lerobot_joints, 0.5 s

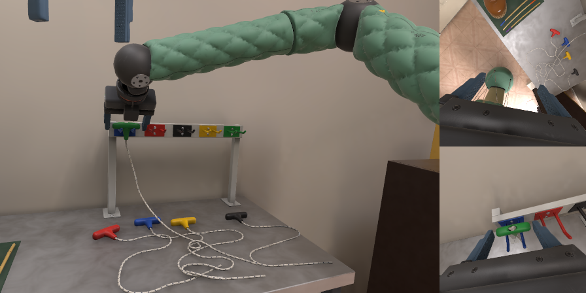R joints -43 133 41 106 66 -72 98, 867 -437 1082, 57 -48 -67, -65 -76 0, 81. L joints 123 18 -90 96 -57 97 -99, 632 -115 1249, 0 0 -100, 0 -100 0, 110. Torso joints 545. Camera 305 162 1172, 43 -89 -16, -89 -44 7
{"right_j1.pos": -42.7, "right_j2.pos": 132.6, "right_j3.pos": 40.8, "right_j4.pos": 105.9, "right_j5.pos": 65.7, "right_j6.pos": -72.4, "right_j7.pos": 98.0, "right_grip.pos": 74, "left_j1.pos": 123.5, "left_j2.pos": 17.6, "left_j3.pos": -89.5, "left_j4.pos": 96.3, "left_j5.pos": -57.4, "left_j6.pos": 96.5, "left_j7.pos": -99.2, "left_grip.pos": 100, "t1.pos": 545.4}

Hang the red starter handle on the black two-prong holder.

{"right_j1.pos": -41.3, "right_j2.pos": 132.5, "right_j3.pos": 41.1, "right_j4.pos": 109.6, "right_j5.pos": 67.4, "right_j6.pos": -74.4, "right_j7.pos": 99.8, "right_grip.pos": 74, "left_j1.pos": 123.5, "left_j2.pos": 17.7, "left_j3.pos": -89.5, "left_j4.pos": 96.4, "left_j5.pos": -57.4, "left_j6.pos": 96.5, "left_j7.pos": -99.2, "left_grip.pos": 100, "t1.pos": 545.4}
